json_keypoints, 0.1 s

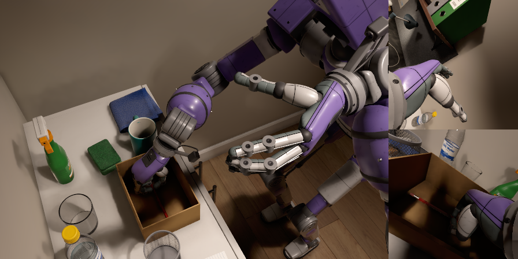R 615 -47 802, 0 6 -100, 100 3 0, 0, tips 17 36 106, 19 53 107, 6 43 74, -10 40 66. L 539 204 1340, 85 -53 1, -53 -84 13, 96, tips 15 12 123, 21 -106 124, 4 -106 125, -13 -107 122. Camera 723 452 1690, -27 -56 -78, -90 44 0
{"right": {"points": [615.0, -54.4, 922.0, 604.8, -47.0, 802.3, 624.8, -46.3, 802.3], "thumb": [17.5, 35.7, 106.0], "index": [18.9, 53.4, 107.4], "middle": [6.5, 43.5, 73.9], "ring": [-10.1, 40.3, 65.6]}, "left": {"points": [437.9, 268.5, 1338.5, 508.6, 155.9, 1347.3, 570.2, 253.0, 1332.5], "thumb": [15.0, 12.0, 123.1], "index": [21.1, -105.6, 124.2], "middle": [4.0, -106.2, 125.3], "ring": [-12.6, -106.9, 121.5]}}

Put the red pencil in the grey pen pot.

{"right": {"points": [614.4, -53.1, 947.0, 604.4, -45.7, 827.3, 624.4, -44.9, 827.3], "thumb": [18.5, 39.7, 104.0], "index": [20.0, 49.4, 105.4], "middle": [6.5, 43.5, 71.3], "ring": [-10.1, 40.2, 63.0]}, "left": {"points": [437.7, 268.6, 1338.6, 508.3, 156.0, 1347.4, 569.9, 253.2, 1332.7]}}
